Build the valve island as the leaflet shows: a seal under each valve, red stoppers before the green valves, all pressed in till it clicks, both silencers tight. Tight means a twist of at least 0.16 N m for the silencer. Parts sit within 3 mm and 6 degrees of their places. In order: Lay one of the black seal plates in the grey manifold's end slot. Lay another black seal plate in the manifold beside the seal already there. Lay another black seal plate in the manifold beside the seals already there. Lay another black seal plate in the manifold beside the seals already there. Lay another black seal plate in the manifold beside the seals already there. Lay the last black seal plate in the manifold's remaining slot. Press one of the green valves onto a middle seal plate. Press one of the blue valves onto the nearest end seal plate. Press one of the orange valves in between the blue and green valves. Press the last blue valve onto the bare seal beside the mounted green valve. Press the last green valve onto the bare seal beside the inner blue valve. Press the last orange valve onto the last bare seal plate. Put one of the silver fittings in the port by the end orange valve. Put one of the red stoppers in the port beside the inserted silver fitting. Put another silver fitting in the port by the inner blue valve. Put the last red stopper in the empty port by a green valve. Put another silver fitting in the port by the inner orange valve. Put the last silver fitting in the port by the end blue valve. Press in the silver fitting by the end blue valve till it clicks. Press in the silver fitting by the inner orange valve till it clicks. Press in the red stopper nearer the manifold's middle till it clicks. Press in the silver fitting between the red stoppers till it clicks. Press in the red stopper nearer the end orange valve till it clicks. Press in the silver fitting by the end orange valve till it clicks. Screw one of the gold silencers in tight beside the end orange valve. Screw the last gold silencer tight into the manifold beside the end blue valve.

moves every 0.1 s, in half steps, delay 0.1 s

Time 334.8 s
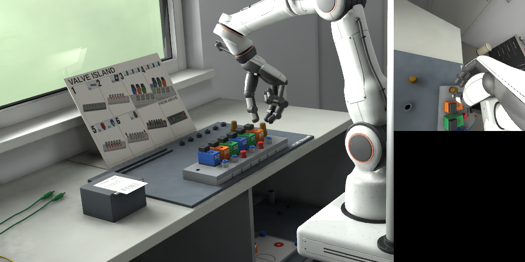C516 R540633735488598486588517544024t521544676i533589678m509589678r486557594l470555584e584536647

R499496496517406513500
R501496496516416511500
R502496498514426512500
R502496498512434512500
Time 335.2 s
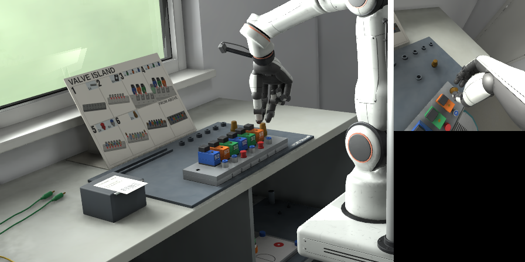C516 R540633734488598487537517591024t521544676i533589678m509589678r486557594l470555584e597533630

R502496500510444510500
R504498499510456508500
R504498499508460509500
R502498500508462509500
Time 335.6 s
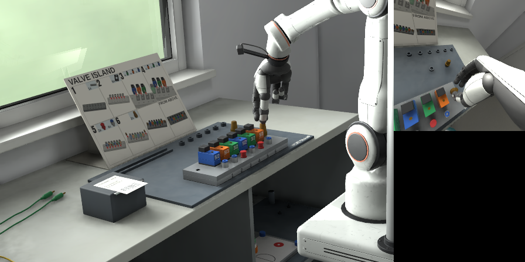C516 R540632734487598487494512599024t521544676i533589678m509589678r486557594l470555584e601533623

R502498500508462509500
R502498500507460507500
R502498500507460507500
R500500498505460507500
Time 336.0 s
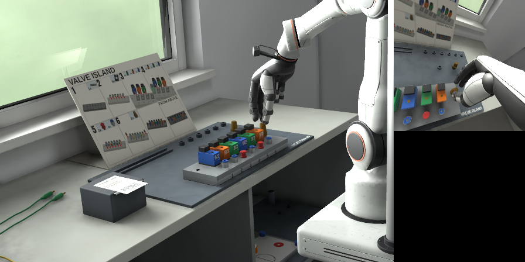C516 R540632733486598488464507593024t521544676i533589678m509589678r486557594l470555584e601533621

R500500498505462507500
R500498498506462509500
R502500498506458509500
R502504500508452509500
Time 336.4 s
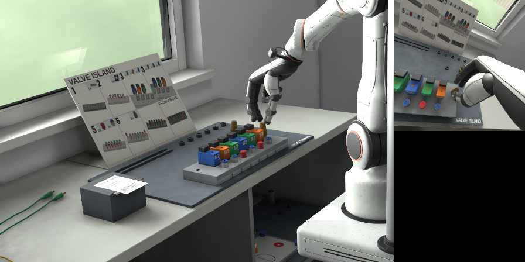C516 R540633733486598488438501579024t521544676i533589678m509589678r486557594l470555584e599533625

R502508502508448509500
R502508502508446509500
R502512500508440509500
R502518500508430511500
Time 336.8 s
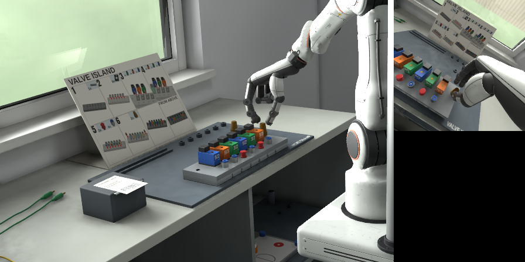C516 R540634733485598488413492549024t521544676i533589678m509589678r486557594l470555584e597533635

R502522502508426511500t500501500i500499500m500497499
R502516502505448507500t500504500i500496500m500494499
R500508502501478504500t500504500i500496500
Rt500504500i500495500m500496500
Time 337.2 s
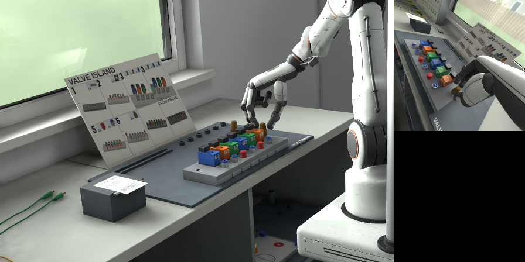C516 R540637733484598488401484504020t521545676i533587678m509586678r486557594l470555584e595536651

Rt500499500i500495500m500496500
Ri500495500m500496500
Ri500495500m499500500
Ri500495500m500501500
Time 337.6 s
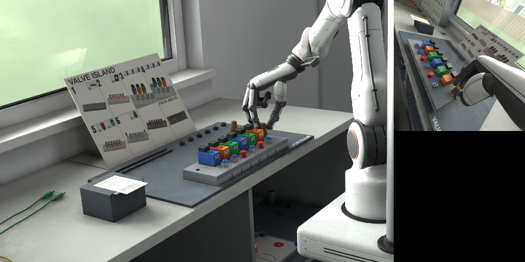C516 R540638733484598487401484502014t521546677i533581678m509582678r486557594l470555584e595537653

R502498498i500495500m500501500
Rt500502500i500499500m500499500
Rt500506499i499498499m500497499r500500498l500500498
Rt501508498i499497498m500495498r500500496l501500496
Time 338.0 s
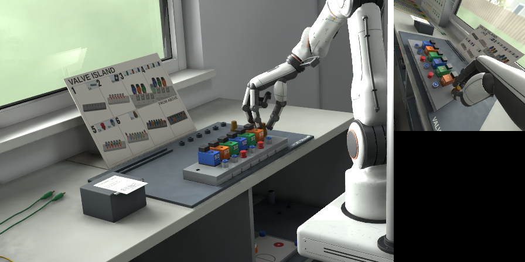C516 R540638733484598487401484502012t521546676i534577679m509582678r486557594l470555584e595537653

R500500498500502500500t501508498i499496498r500500496l501501496
R500498498495528497500t501509498i499496498m499495498r500500496l501501496
R500498498490562492500m499495498r499500496l501501496
R500498498490578490500t501511497i499495499m499494498r499500496
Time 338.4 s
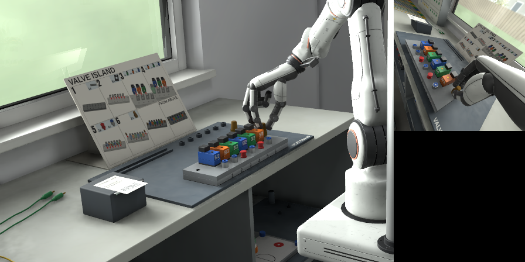C516 R540638733484598486402485510009t521548676i533576678m509581678r486557589l470556580e596536651

R500498498492572489500t501512496i499495498m500493497r500501496l500501497
R500498498492560491500t501513496i499494498r500501496l500501497
R500498498495556493500m500492497r500501496l500501497
R500498498495552493500t502512496l500501497
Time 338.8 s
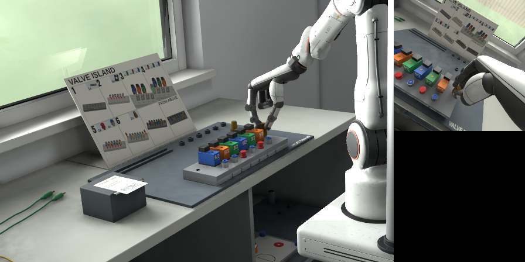C516 R540638733484598486419495559007t521550676i534575677m509581677r486557584l470558575e597533635

R500498498495544493500r499502498
R500500498497540492500
R500500498497538492500
R502500498495538495500r500502499l500501500
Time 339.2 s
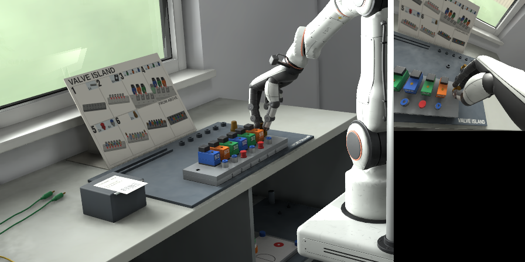C516 R540638733485598487444502583007t521549676i534575677m509581678r486559580l469559572e599533626

R502500498495538495500
R500500498495536493500
R500500498493536493500
R500500498493536493500
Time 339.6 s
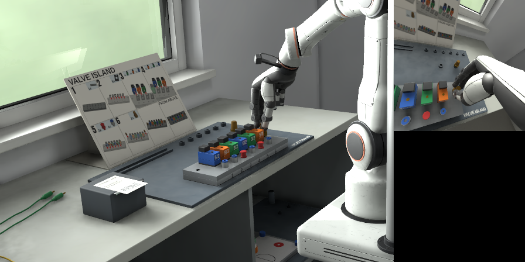C516 R539638733485598489470506595008t521549676i534575677m509582678r486561580l469560572e601533622

R500502498493536493500
R502502498493538493500
R502502498493542493500
R500502498490550492500
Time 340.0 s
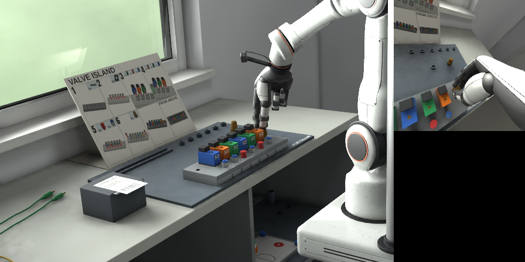C516 R539638734485598488497511599008t522549676i534574677m509582678r486561580l469560572e601533623

R500502498488560490500
R502502498488568490500i499497499m499490496
R502502500486578488500
R502502500483590487500
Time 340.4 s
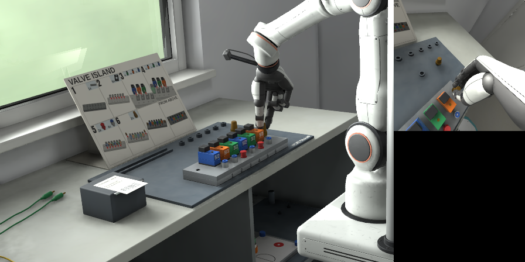C516 R540637734486598489540516590008t522549676i534574677m509583678r486561580l469560572e597533630

R500502500481596487500
R502502500481600487500
R502504500479602486500t500513496i499496499m499489495
R502504500479604486500
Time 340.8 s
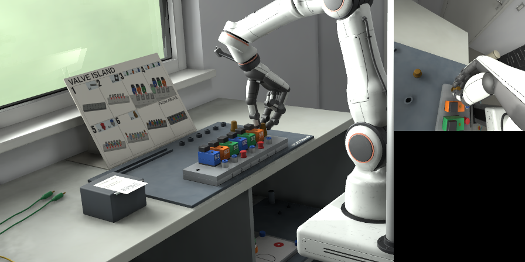C516 R540637734487599489590516540008t522549676i533574677m509582678r486561580l469560572e583536647

R502504498479606487500
R502504498480606489500
R502504498480606489500
R501504496480606489500
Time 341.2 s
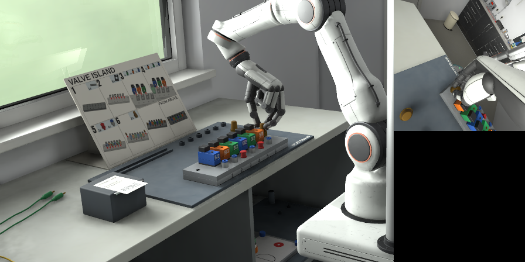C516 R541637734488598488592507462006t521550676i533574678m508581678r486561580l469560572e572546667

R501504496480606489500
R501504496482604489500
R501504496484578493500
R499504496492538499500
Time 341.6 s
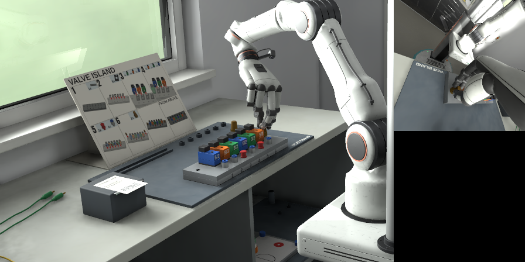C516 R541637734488598486530490405006t521551675i534574678m508581678r486561580l469560572e576554681

R499502496496510503500
hold
hold
Rt501505499i499498499m500494498
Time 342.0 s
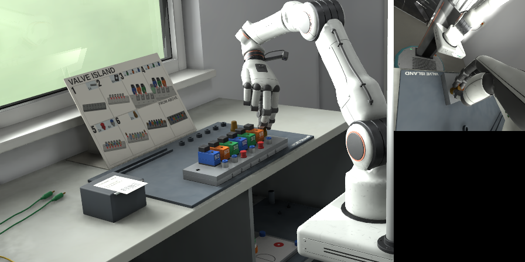C516 R541637734486598485521488403006t520551675i534574678m508581678r486561580l469560572e577554682

Rt500499500i500499500m500499500
Ri500501500m500501500
Rt500499500i500502500m500502500
Rt500499500i500503500m500502500
Rt500498500i500504500m500503500
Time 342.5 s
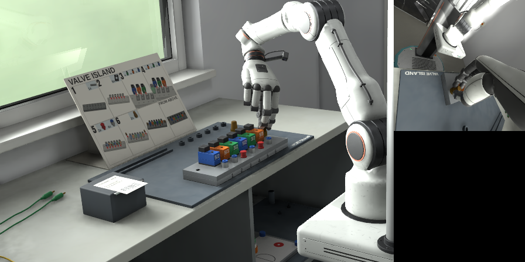C516 R541638734486598485521488403010t520549675i534576678m508584679r486561580l469560572e577554682

Rt500493500i501511500m500505499r500499502l501497503
R500500498t501492501i501514500r500497509l500498504
Rt501495501i500510500m501503500r500499507l501497508
Rt501500501i499503500m501501500r500499504l501499505
